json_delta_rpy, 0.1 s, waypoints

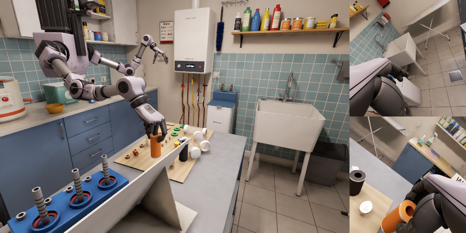R 647 -607 184, 0 0 -100, 89 -45 0, 33, tips 15 21 124, 22 70 126, 5 68 125, -12 42 56, -28 39 51. L 592 425 424, 0 0 -100, -100 0 0, 96, tips 15 12 123, 26 -105 124, 5 -106 125, -16 -106 122, -40 -102 103. Base. Camera 717 -1247 496, 1 94 -33, 100 0 1

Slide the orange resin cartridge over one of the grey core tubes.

{"right": {"position": {"x": -42.6, "y": -34.6, "z": 76.4}, "rotation": {"roll": -2.4, "pitch": -1.3, "yaw": -6.5}, "grip": 0.19, "thumb": {"thumb_x": 1.1, "thumb_y": 20.9, "thumb_z": -5.0}, "index": {"index_x": -1.0, "index_y": -10.8, "index_z": -2.9}, "middle": {"middle_x": 0.0, "middle_y": -10.9, "middle_z": -3.9}, "ring": {"ring_x": 0.1, "ring_y": -0.2, "ring_z": 0.0}, "little": {"little_x": 0.4, "little_y": -0.5, "little_z": 0.6}}, "left": {"thumb": {"thumb_x": 0.0, "thumb_y": -0.1, "thumb_z": 0.0}}, "base": {"forward": 0.1, "left": 0.1, "turn_left": 0.0}}
